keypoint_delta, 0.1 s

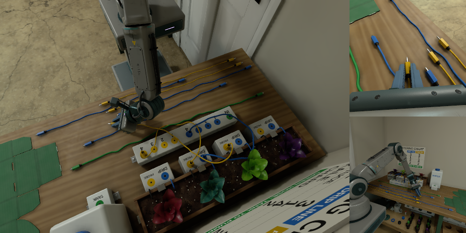R -232 696 289, -71 71 3, 4 0 100, 11. Camera 714, 0 91 42, 100 0 0

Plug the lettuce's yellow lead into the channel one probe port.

R502459497511510511512512488
